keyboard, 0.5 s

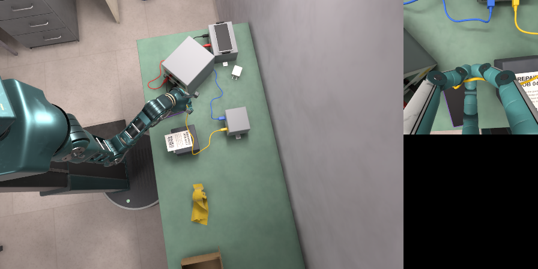R -59 1119 346, 39 92 4, -36 19 -91, 0, tips 0 -6 153, 6 4 153, -7 4 152. Base. Camera 1253, 0 98 19, 100 0 0

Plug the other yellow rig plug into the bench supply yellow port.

> d16 r1 w5 e9
